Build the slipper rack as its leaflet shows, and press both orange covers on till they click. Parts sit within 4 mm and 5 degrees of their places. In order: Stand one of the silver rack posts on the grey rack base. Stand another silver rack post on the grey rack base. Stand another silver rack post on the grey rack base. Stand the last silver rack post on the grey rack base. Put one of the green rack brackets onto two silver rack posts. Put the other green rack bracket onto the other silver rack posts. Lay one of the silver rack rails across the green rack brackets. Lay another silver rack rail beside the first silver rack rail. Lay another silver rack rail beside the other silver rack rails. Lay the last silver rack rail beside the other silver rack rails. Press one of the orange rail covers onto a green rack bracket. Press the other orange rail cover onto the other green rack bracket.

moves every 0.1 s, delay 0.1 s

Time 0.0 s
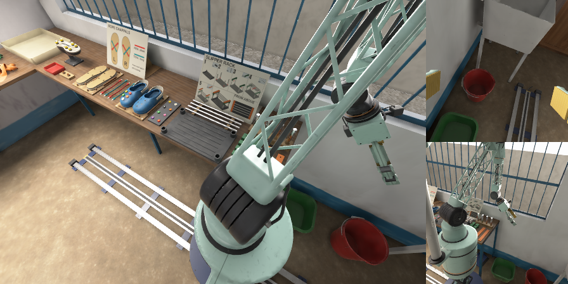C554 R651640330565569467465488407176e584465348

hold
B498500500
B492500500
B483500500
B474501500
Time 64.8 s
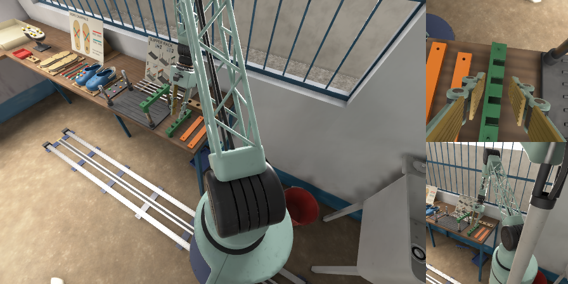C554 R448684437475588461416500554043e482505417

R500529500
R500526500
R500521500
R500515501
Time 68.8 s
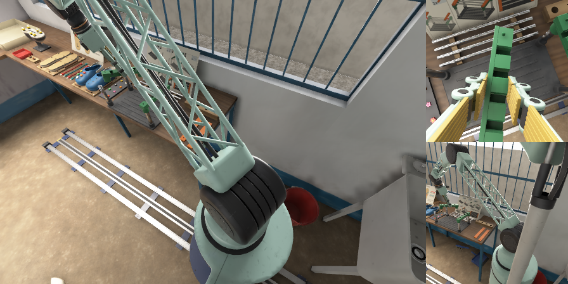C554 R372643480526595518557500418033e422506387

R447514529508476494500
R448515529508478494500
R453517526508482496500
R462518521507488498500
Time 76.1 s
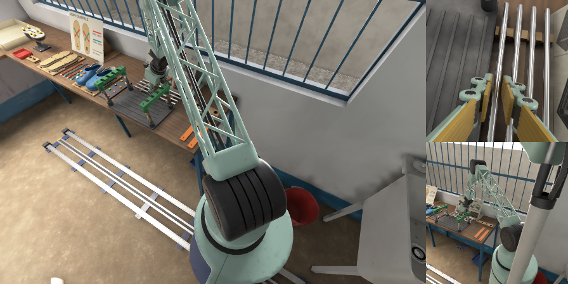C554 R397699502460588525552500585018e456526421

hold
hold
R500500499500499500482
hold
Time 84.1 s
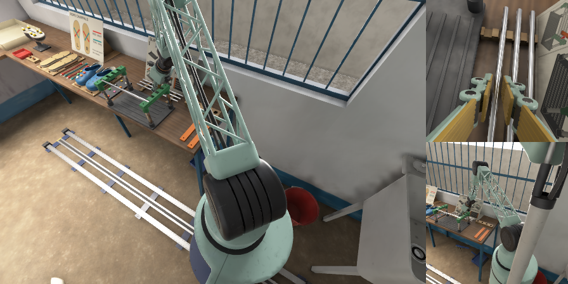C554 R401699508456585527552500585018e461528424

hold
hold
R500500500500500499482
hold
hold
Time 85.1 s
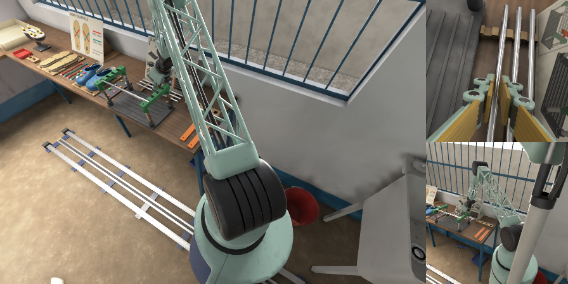C554 R401699508457586528552499585010e461528424

R500469499
R500458498
R499451497
R498449495499500500500
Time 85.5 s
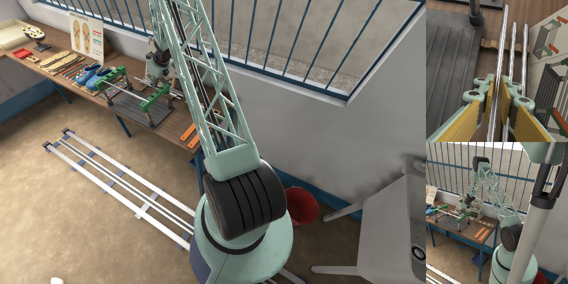C554 R401682508457585528553499585010e463515418

R496450493
R495451491
R492452487499499500500
R489455482
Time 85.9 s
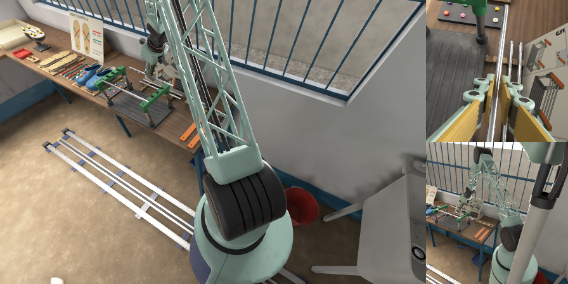C554 R399661504456585528553499585010e464500408

R485461475
R481469467
R477482461
R474495457
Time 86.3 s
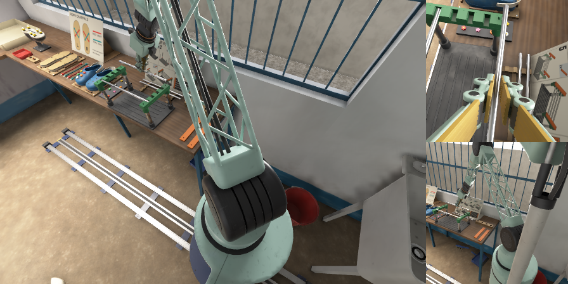C554 R393648494456585528553499585010e463490399

R474504457
R474507456
R479509463
R485512473
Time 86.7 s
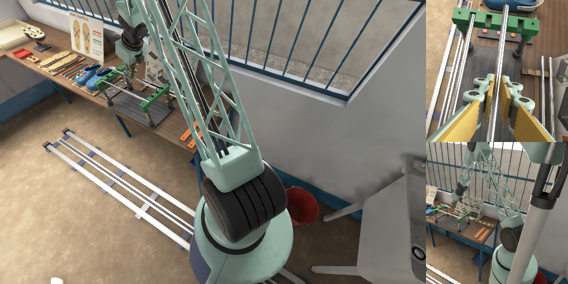C554 R381649476456585529553499585010e455485389

R491512485
R497509494
R500504498499499501500
hold
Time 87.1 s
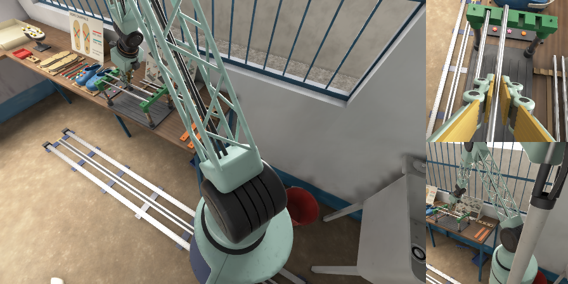C554 R378654470456586527552499585010e451486388

hold
hold
R500505500
R500510500
R500512501
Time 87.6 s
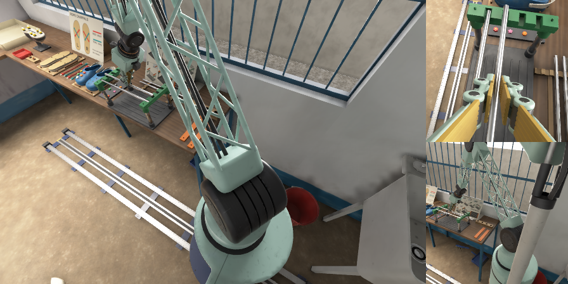C554 R378655470456586527552500586010e451487389

R500509500
R500507500
R500506500
hold
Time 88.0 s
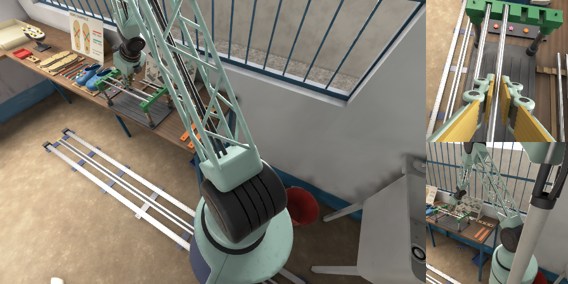C554 R378659470456585527552500585010e450489390

hold
hold
R500500500
hold
hold
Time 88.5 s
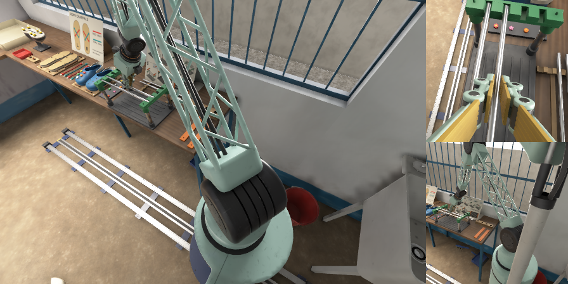C554 R378659470456585527552500585010e450489390

hold
R500500500500500500510
R500500500500500500507
hold
hold
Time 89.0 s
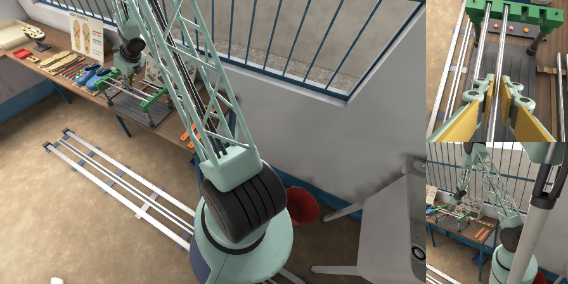C554 R378659470456585527552500585021e450489390

hold
R500493500
R500485501
R502482503
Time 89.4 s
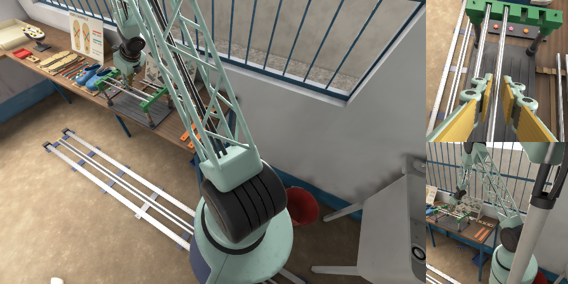C554 R378656470455585527552500585018e451487389

R504486507
R507493515
R510499523
R514509533
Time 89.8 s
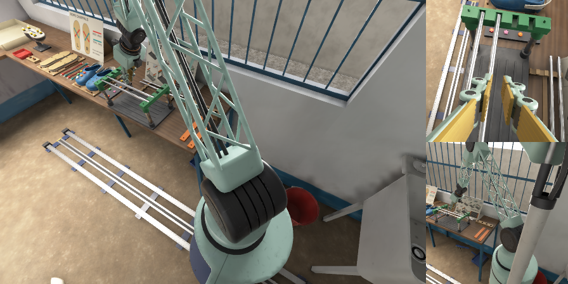C554 R381652475456585527552500585018e453486389

R518518540
R519524544500500500500
R519527544
R518528542
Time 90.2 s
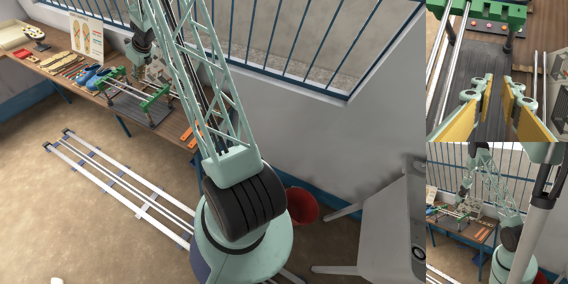C554 R389662494456586526551501586018e458498403

R518529542
R518530543
R517530542
R514524534
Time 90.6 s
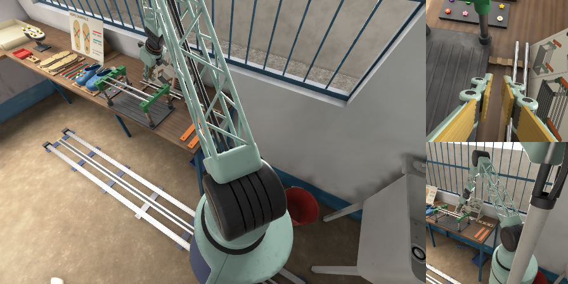C554 R397673509456586525551501586018e461509413

R509516523
R504506512
R501502505
hold
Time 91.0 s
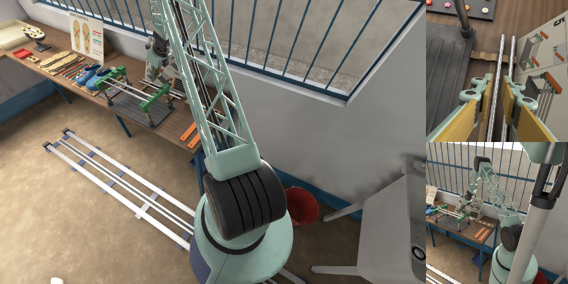C554 R400680517456586526551501586018e464519420

R499499500501501500500
hold
R500501500
R502508499
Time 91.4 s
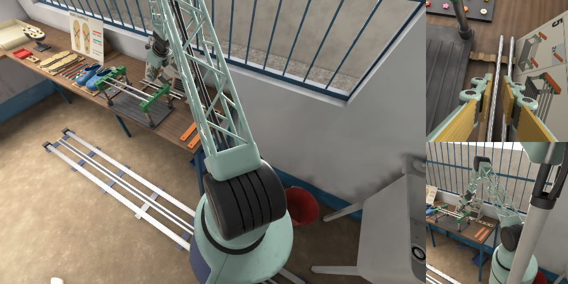C554 R400679517456586527552500585018e464519420

R504518498
R507529497
R509535495
R508533495
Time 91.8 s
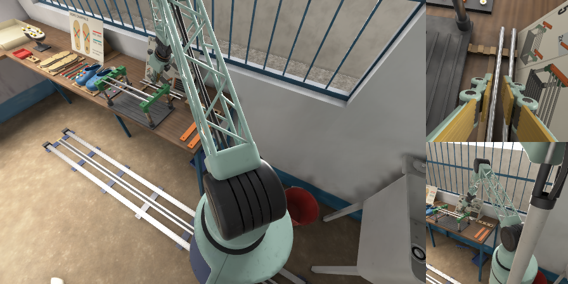C554 R403688516456586527552500585018e464523423

R506525496501501500500
R505517497
R503512498
R502507499
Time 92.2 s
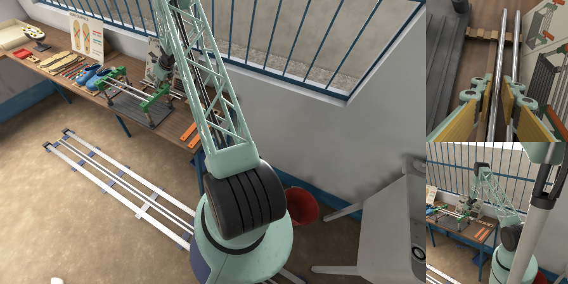C554 R405699515456585528553500585018e464530426

hold
hold
R500500500500500500482
hold
hold
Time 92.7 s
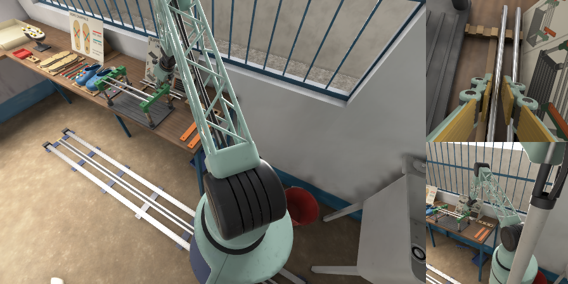C554 R405699515456586528553499585018e464531427

hold
hold
hold
R500499500
R500490500
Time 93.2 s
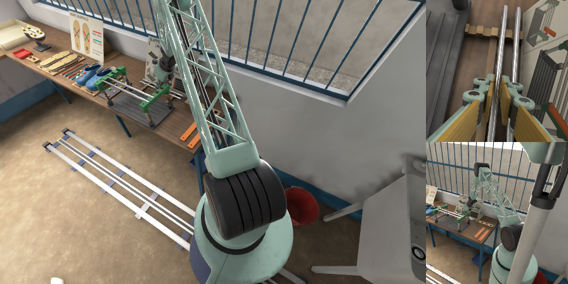C554 R405699515456586528553499585010e464531427

R500478500
R500462498
R499450497
R497445495
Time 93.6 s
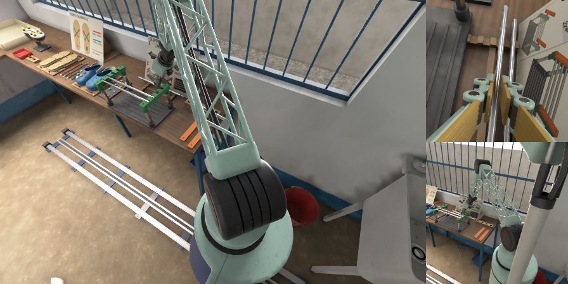C554 R405685514456585529553499585010e466520421

R496445493
R493447488
R490448483
R486452476499499500500
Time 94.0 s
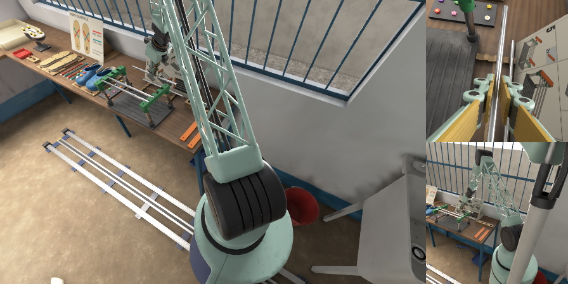C554 R403665511456585529553499585010e467507414

R482459469
R477470462
R473480456
R472492454
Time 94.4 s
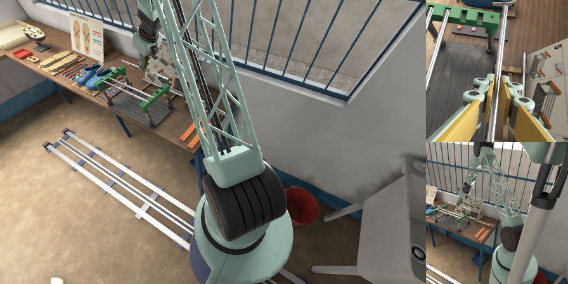C554 R395649497456585529553499585010e464492401

R473499454
R479507464
R487513478
R494514490
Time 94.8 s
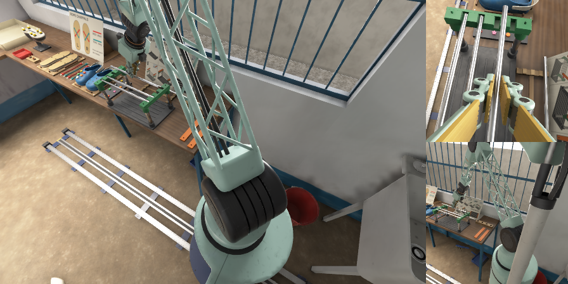C554 R385649481457585529553498585010e457485391

R497512497
R500506499499499500500
hold
hold
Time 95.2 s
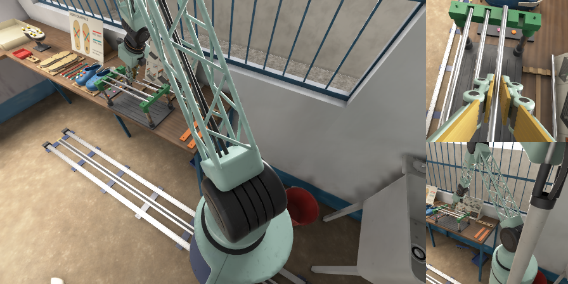C554 R384654479456586527552500585010e455488392

hold
R499506499
R499511499
R499512500500500501500
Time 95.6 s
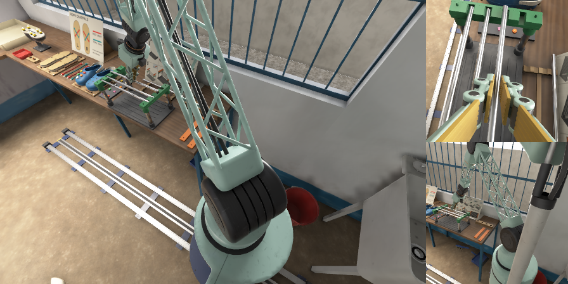C554 R383656479456586527552500585010e454489393

R500509500
R500506500
R500506500
hold
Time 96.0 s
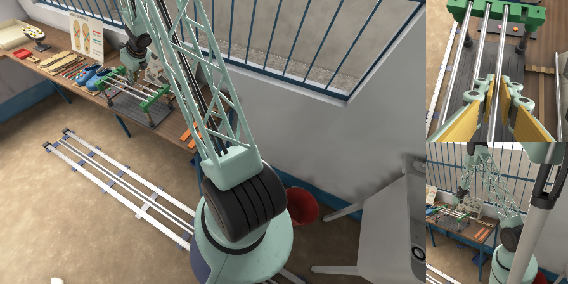C554 R383659479455585527552500585010e454491395

hold
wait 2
R500500500
hold
hold
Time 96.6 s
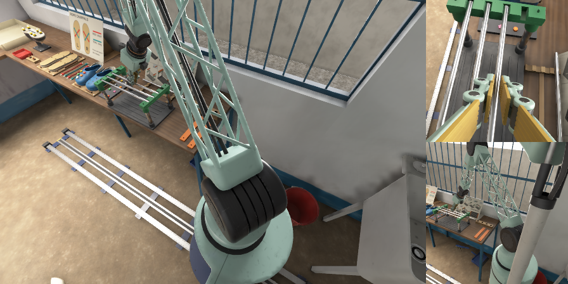C554 R383659479455585527552500585010e454491395

hold
R500500500500500500510
R500500500500500500507
hold
hold
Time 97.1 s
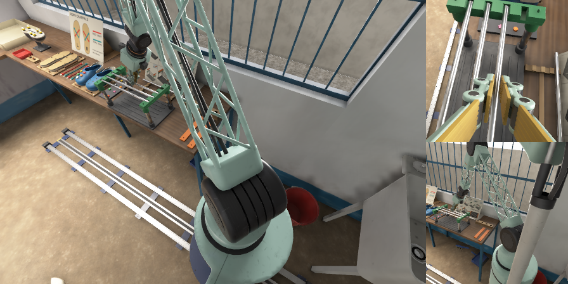C554 R383659479455585527552500585016e454491395

hold
hold
R500497500
R500489500
R501483502
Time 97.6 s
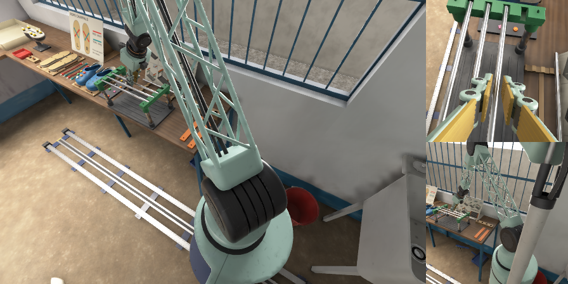C554 R383658479455585527552500585018e454491395

R503484505
R505490510
R508497517
R511504525
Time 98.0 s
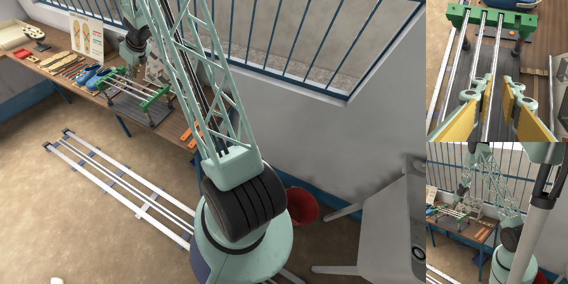C554 R385652483456585527552500585018e457488394

R515514535500500500500
R518521541
R519526543
R518527542
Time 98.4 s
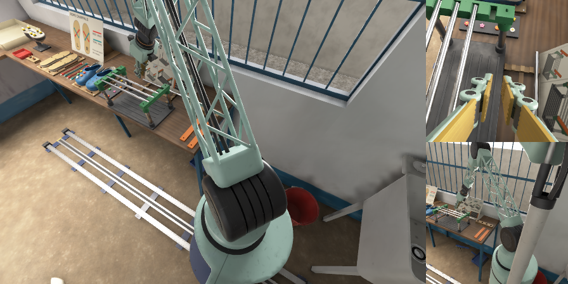C554 R392659496456586526552501586018e460495402

R517529541
R517530540
R517530541502501500500
R515527537
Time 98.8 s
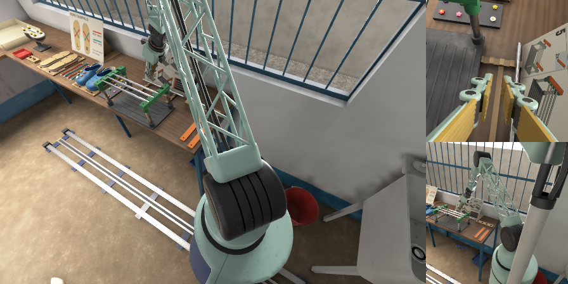C554 R400673516456586525552501586018e465514418

R511520528
R507512517
R503505508
R500501502
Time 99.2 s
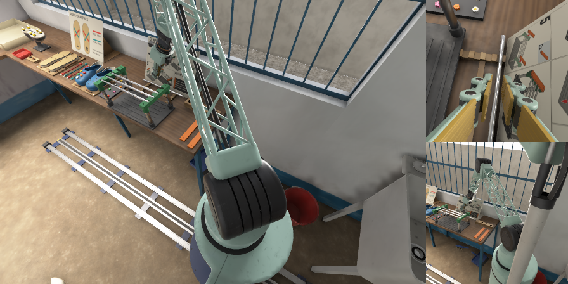C554 R404679524456586526552501586018e467522423

hold
hold
R503510499
R505520498
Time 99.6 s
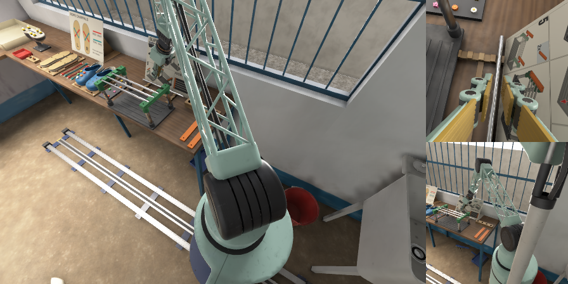C554 R404680524456586527552500585018e467523424

R507531496
R509534495
R508531495
R506524497
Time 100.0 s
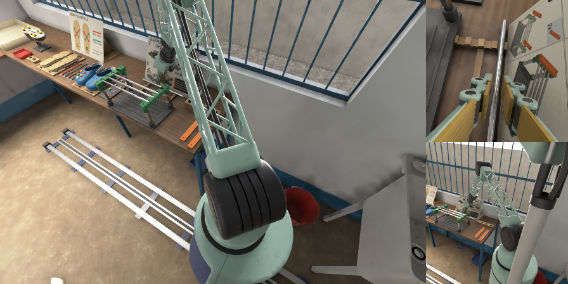C554 R408694522456586527552500585018e467530427

R504515497
R503511498
R501506499
hold
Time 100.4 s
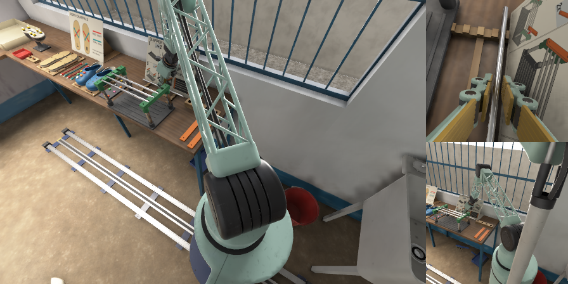C554 R409699521456586527552500585018e468533429

hold
hold
R500500500500500500482
hold
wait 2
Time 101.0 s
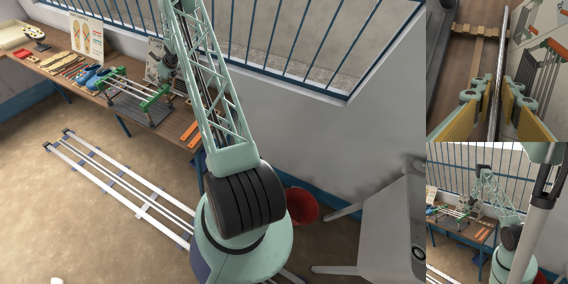C554 R409699521456586527552500585016e468533429

hold
hold
R500493500
R500482500
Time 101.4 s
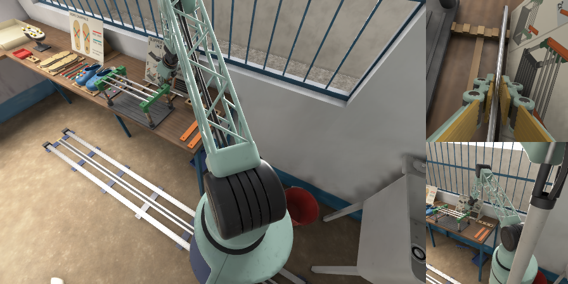C554 R409699521456586527552500585010e468533429

R500468498
R499456497
R497449495
R495447491
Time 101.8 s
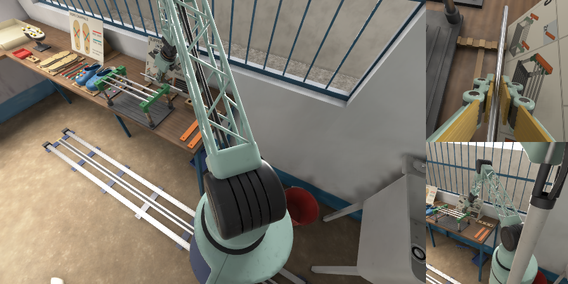C554 R409684520456585528553499585010e469524425

R492449485
R488452480
R485457474
R481463469
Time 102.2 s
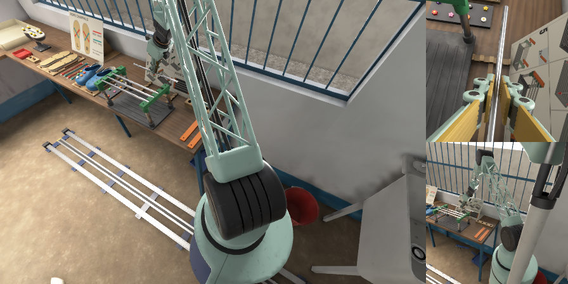C554 R405663514456585528553499585010e469507414

R478469463
R476475459
R475483459
R477492462
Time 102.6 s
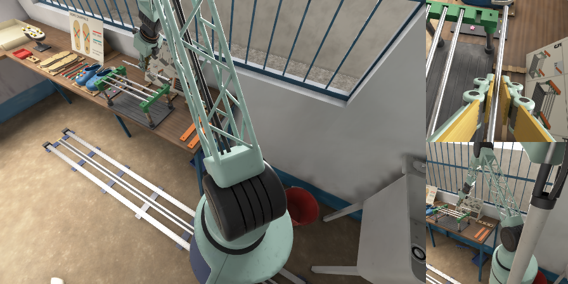C554 R394650496456585529553499585010e463491399

R483500470
R490507483
R496511493
R498511498
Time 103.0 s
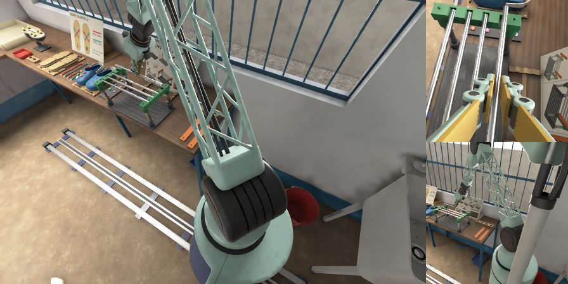C554 R389651488457586528553499585010e459488395

R499507499
hold
hold
hold
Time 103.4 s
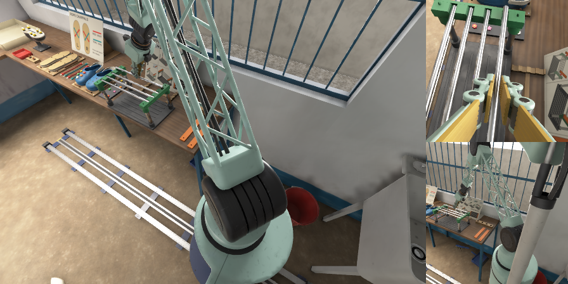C554 R389653487456586527552500585010e459490397

R501505500
R501510500
R500511500
R500508499
R500507499
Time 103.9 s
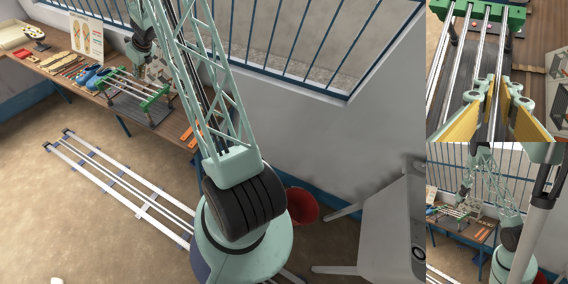C554 R389657487456586527552500585010e458492398

R500506500
hold
hold
hold
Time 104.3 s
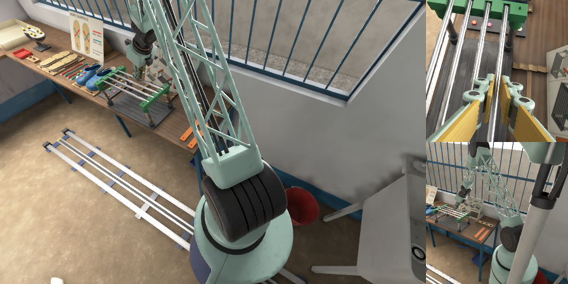C554 R389659487456586527552500585010e458493399

R500500500
hold
hold
hold
R500500500500500500512
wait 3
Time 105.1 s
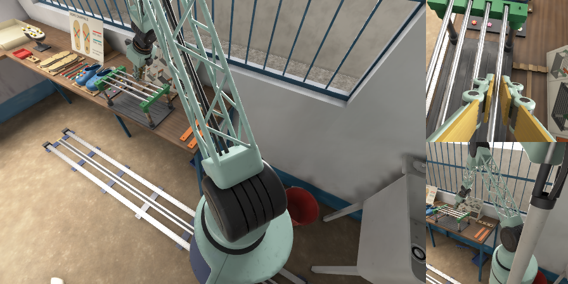C554 R389659487456586527552500585022e458493399

hold
R500491500
R501480499500501500500
R507470494500505500500
